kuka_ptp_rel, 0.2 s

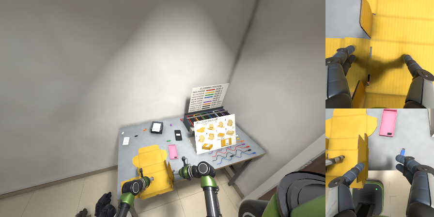R joints 18 -14 114 51 -89 57, 468 -222 962, 56 8 -83, 11 -99 -2, 72, tips 0 -45 146, 12 43 146, -12 45 147. L joints -21 -5 88 34 -48 87, 505 39 841, 48 6 -87, 3 -100 -5, 111, tips 0 65 146, 12 -63 146, -12 -63 147. Torso joints 755. Base. Head -13 37. Camera 112 -19 1776, 78 -18 -60, -22 -98 0

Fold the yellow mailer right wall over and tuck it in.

R: PTP_REL {A1 -6.52, A2 7.52, A3 -3.99, A4 -3.44, A5 -2.36, A6 13.13}
R: GRIP(52.7)
R: SET_thumb({thumb_x 0.0, thumb_y 7.3, thumb_z 0.0})
R: SET_index({index_x 0.0, index_y -6.8, index_z 0.0})
R: SET_middle({middle_x 0.0, middle_y -6.7, middle_z 0.0})
L: GRIP(95.8)
